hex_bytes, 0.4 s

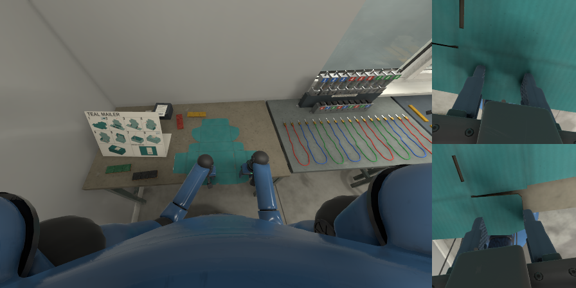R 174 821 295, -13 99 0, 99 13 3, 50. L -50 843 289, 0 100 0, 100 0 4, 50. Base. Camera 858, 0 85 53, 100 0 0

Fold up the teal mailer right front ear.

8037F489694C7F7800779800800800800800800790800804803
